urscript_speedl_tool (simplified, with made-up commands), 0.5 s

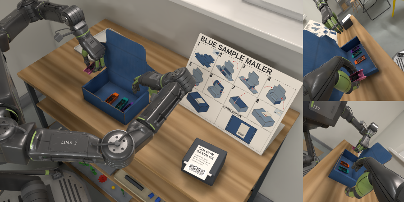R -30 845 808, -20 97 16, -72 -26 65, 60, tips 15 9 124, 24 84 125, 6 84 125, -10 40 66, -22 39 60. L -245 869 997, -14 99 9, -84 -17 52, 21, tips 15 -26 124, 24 -61 125, 6 -63 125, -10 -42 56, -22 -41 51. Base. Camera 999, 0 73 68, 100 0 0

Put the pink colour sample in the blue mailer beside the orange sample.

right: speedl(in_tool([0.000, -0.003, 0.000, 0.00, 0.00, 0.01]), a=5)
right: rq_move(96)
right: set_thumb([0.000, 0.000, 0.000])
right: set_index([0.000, 0.000, 0.000])
right: set_middle([0.000, 0.000, 0.000])
right: set_ring([0.000, 0.000, 0.000])
right: set_little([0.000, 0.000, 0.000])
left: speedl(in_tool([0.023, -0.140, 0.129, -0.01, 0.00, 0.01]), a=5)
left: rq_move(238)
left: set_thumb([0.000, 0.000, 0.000])
left: set_index([0.000, 0.000, 0.000])
left: set_middle([0.000, 0.000, 0.000])
left: set_ring([0.000, 0.000, 0.000])
left: set_little([0.000, 0.000, 0.000])
set_base([0.000, 0.000, 0.000])
